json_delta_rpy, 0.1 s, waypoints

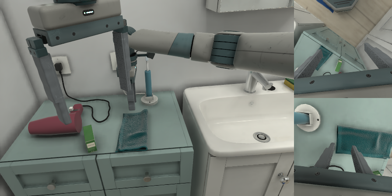R 747 -333 70, -3 4 -100, -66 75 5, 51. L 519 -53 312, 0 0 -100, 0 100 0, 128. Camera 227 117 500, 60 -62 -51, -74 -67 -6

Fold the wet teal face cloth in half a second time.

{"right": {"position": {"x": -1.1, "y": 1.8, "z": -16.5}, "rotation": {"roll": -0.1, "pitch": -0.1, "yaw": 0.0}, "grip": 0.30}, "left": {"position": {"x": 0.4, "y": -0.2, "z": 0.0}, "rotation": {"roll": -0.1, "pitch": 0.0, "yaw": 0.0}}}
